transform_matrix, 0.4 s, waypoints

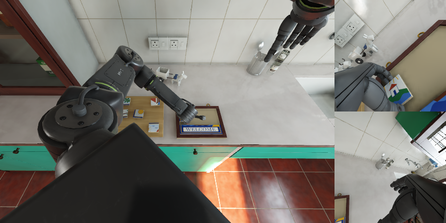R 529 93 467, 0 0 -100, 100 0 0, 81, tips 13 -10 103, 18 89 104, 3 90 105, -11 90 102, -24 88 86. L 452 280 27, 0 0 -100, -69 -72 0, 52, tips 13 -6 105, 20 -71 105, 5 -71 105, -8 -35 51, -18 -33 46. Base. Head 46 55. Camera 104 54 658, 40 41 -82, 72 -70 0
right matrix: 0.001 1.000 -0.002 0.529 1.000 -0.001 -0.002 0.093 -0.002 -0.002 -1.000 0.467; gripper: 0.081; thumb: 0.013 -0.010 0.103; index: 0.018 0.089 0.104; middle: 0.003 0.090 0.105; ring: -0.011 0.090 0.102; little: -0.024 0.088 0.086
left matrix: 0.722 -0.692 0.004 0.452 -0.692 -0.722 0.003 0.280 0.000 -0.005 -1.000 0.027; gripper: 0.052; thumb: 0.013 -0.006 0.105; index: 0.020 -0.071 0.105; middle: 0.005 -0.071 0.105; ring: -0.008 -0.035 0.051; little: -0.018 -0.033 0.046
base: 0.000 0.000 0.000
head: 0.802 0.960

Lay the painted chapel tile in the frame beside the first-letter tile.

right matrix: 0.001 1.000 -0.001 0.529 1.000 -0.001 -0.001 0.093 -0.001 -0.001 -1.000 0.467
left matrix: 0.716 -0.698 -0.028 0.450 -0.698 -0.715 -0.029 0.280 0.001 0.041 -0.999 0.028; gripper: 0.057; thumb: 0.013 -0.003 0.105; index: 0.020 -0.073 0.105; middle: 0.005 -0.074 0.105
